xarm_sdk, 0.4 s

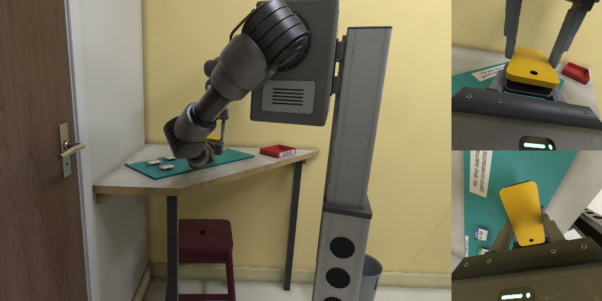R 427 -346 974, 0 0 -100, -99 -16 0, 57. L 428 -347 935, 17 -99 0, -99 -17 0, 58. Base. Camera -55 878 1214, 32 -92 -23, -94 -34 4
right.set_servo_cartesian([426.5, -345.6, 973.7, -179.9, 0.2, -80.6])
right.set_gripper_position(442)
left.set_servo_cartesian([427.6, -347.4, 935.2, -179.4, -89.9, -81.1])
left.set_gripper_position(445)
base.move(0.0, 0.0, 0.0)

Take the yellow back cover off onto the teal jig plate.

right.set_servo_cartesian([427.0, -346.0, 984.8, -179.9, 0.1, -80.6])
right.set_gripper_position(365)
left.set_servo_cartesian([427.4, -347.4, 935.5, -34.1, -89.9, -226.4])
left.set_gripper_position(368)
